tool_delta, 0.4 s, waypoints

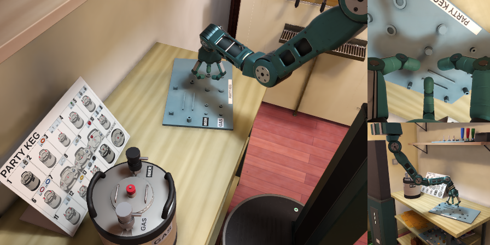R 103 820 1016, 0 100 0, -8 0 -100, 33, tips 0 -24 136, 21 12 137, -21 12 137. Base. Camera 1705, 0 73 68, 100 0 0

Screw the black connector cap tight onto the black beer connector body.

R500500493500500500499t500501500i500500500m500499500 B500500500
